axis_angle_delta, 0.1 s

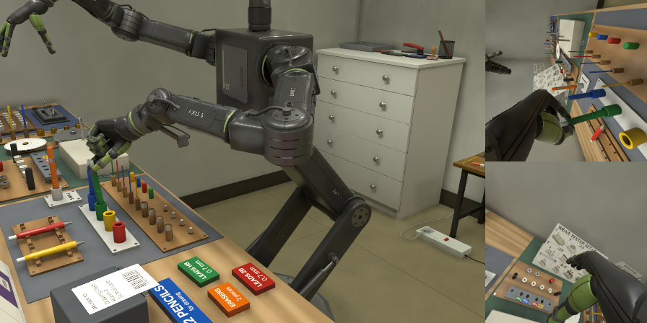R 605 -232 356, 0 0 -100, 100 0 0, 96, tips 15 -12 123, 21 106 124, 4 106 125, -13 107 122, -28 104 102. L 516 138 137, 74 10 -67, -14 99 -1, 1, tips 15 -35 124, 16 -58 126, 7 -44 70, -10 -41 62, -22 -39 56. Base. Camera 629 1128 505, -41 -84 -36, -90 44 0

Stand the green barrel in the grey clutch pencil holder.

right position: 0.0 0.0 0.0
left position: -0.7 0.0 -1.0; rotation: 0.14 0.97 0.19 0.1; gripper: 0.0; thumb: 0.0 -0.4 -0.1; index: 0.0 0.5 -0.1; middle: 0.0 0.0 0.0; ring: 0.0 0.0 0.0; little: 0.0 0.0 0.0
base: 0.0 0.0 0.0
